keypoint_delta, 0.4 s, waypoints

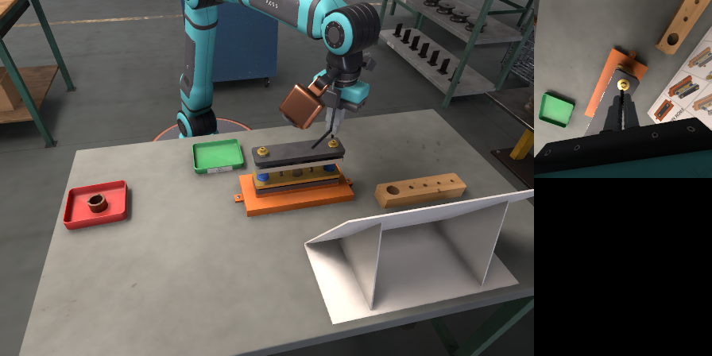R 159 468 665, 0 100 0, 79 1 -61, 5. Camera 668, 1 69 73, 100 -1 0

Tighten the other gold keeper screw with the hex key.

R391477483498500483491500492
